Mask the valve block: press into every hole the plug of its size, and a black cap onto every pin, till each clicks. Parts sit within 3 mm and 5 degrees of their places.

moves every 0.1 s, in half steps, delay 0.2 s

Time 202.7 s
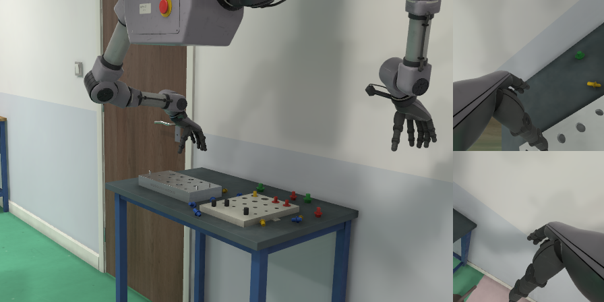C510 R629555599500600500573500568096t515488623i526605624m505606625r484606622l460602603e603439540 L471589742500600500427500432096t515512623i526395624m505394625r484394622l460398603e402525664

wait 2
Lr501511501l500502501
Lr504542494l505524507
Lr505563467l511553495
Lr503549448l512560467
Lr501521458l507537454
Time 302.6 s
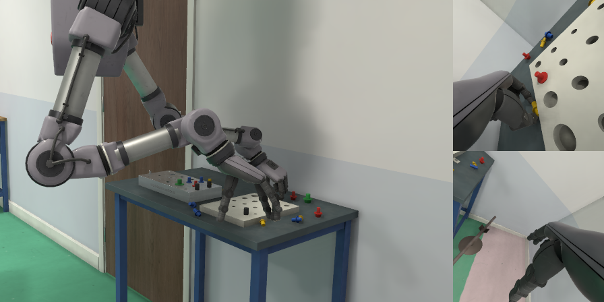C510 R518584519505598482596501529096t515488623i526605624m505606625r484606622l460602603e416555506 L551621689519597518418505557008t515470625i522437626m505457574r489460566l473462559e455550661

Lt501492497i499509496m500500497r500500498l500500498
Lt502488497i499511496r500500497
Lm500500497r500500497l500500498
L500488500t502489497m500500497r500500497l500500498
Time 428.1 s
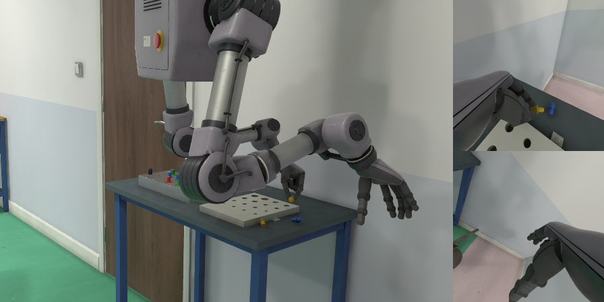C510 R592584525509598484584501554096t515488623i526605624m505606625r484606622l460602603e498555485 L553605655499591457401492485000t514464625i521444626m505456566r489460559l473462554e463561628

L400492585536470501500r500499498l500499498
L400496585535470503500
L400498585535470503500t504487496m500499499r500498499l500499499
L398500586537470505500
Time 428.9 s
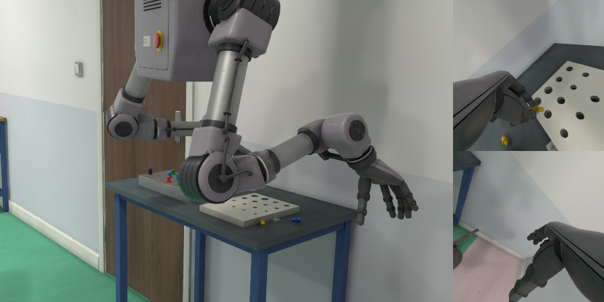C510 R592584525509598484584501554096t515488623i526605624m505606625r484606622l460602603e498555485 L515602690503600503415504447000t515464625i521445626m505455563r488457555l472460551e419545640

L404502587534468516500
L402502589533468519500
L403502590532470520500
L403502590533470522500
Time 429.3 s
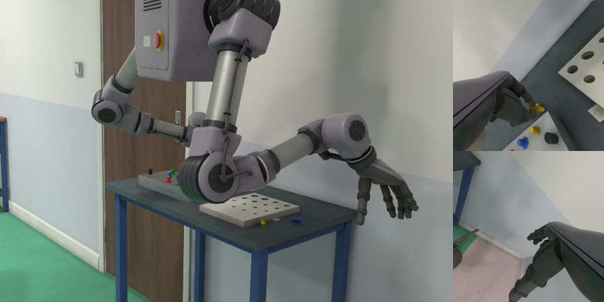C510 R592584525509598484584501554096t515488623i526605624m505606625r484606622l460602603e497555485 L495602708490596526428511432000t515464625i521445626m505455563r488457555l472460551e411536646

L403504590531470523500
L403504590529468524500
L404502592528468525500
L404502592527468528500
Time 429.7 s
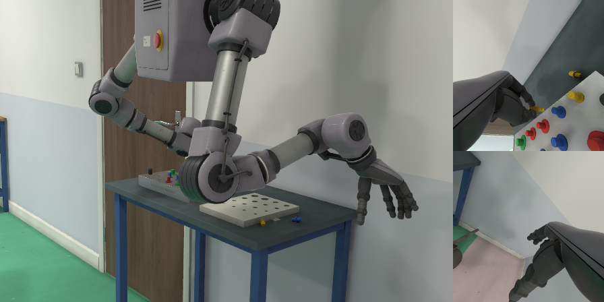C510 R592584525509598484584501554096t515488623i526605624m505606625r484606622l460602603e497555485 L475603728469586541441517421000t515464625i521445626m505455563r488457555l472460551e410533651

L411502588524470527500
L419504578522474526500
L440512558516480521500
L462520536509486513500
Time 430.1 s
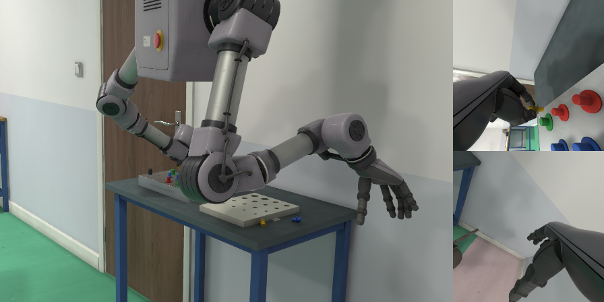C510 R592584525509598484584501554096t515488623i526605624m505606625r484606622l460602603e497555485 L455602746446570546455522413000t515464625i521445626m505455563r488457556l472460551e417536655

L482516516t505487496
hold
Lt504490497i499510496
Lt502493498i500507497m500500501r500501501
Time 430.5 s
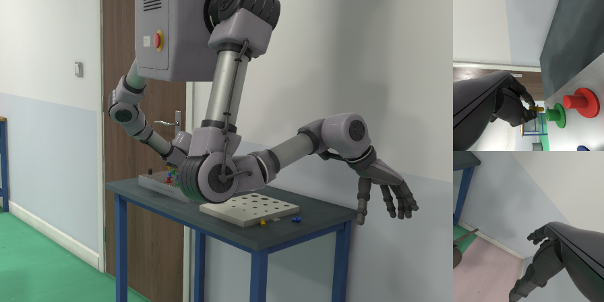C510 R592584525509598484584501554096t515488623i526605624m505606625r484606622l460602603e497555485 L448605753437563545461524411000t516465625i521444626m505455563r488457556l472460551e423540655

Lm500500502r500501502l500500501
Lt501493498m500501503r500501503l500501502
hold
hold
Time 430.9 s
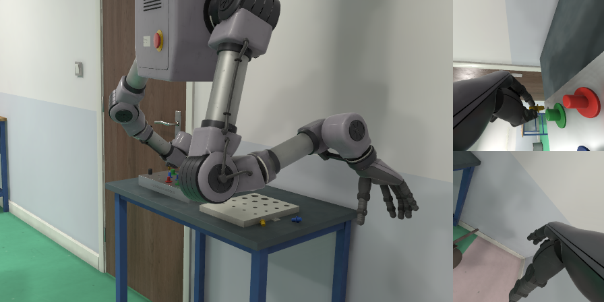C510 R592584525509598484584501554096t515488623i526605624m505606625r484606622l460602603e497555485 L448605753437563545461524411000t517465625i521444626m505455564r488458557l472460552e422540655

L497502499
L496506500
L497512499
L500516500
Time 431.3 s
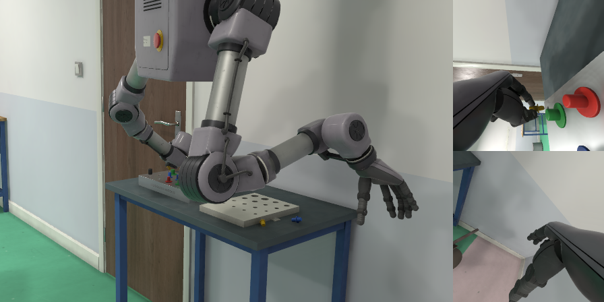C510 R592584525509598484584501554096t515488623i526605624m505606625r484606622l460602603e497555485 L448605753437563545461524411000t516465625i521444626m505456566r488458559l473461553e423540655

L502514499
L502512499
hold
hold
